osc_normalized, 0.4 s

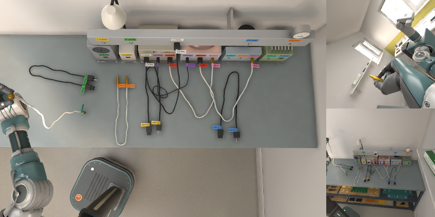R 133 -445 1513, -93 -36 4, -36 93 1, 2, tips 20 34 124, 16 58 125, 6 45 62, -10 43 56, -22 42 51. Base. Camera -259 -502 2125, 5 -12 -99, -91 -41 0

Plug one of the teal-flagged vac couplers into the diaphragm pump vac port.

[-0.004, -0.009, 0.089, 0.002, 0.002, 0.055, 1.00, 0.000, 0.000, 0.000, 0.000, 0.000, 0.000, 0.000, 0.000, 0.000, 0.000, 0.000, 0.000, 0.000, 0.000, 0.000, 0.000, 0.000, 0.000]
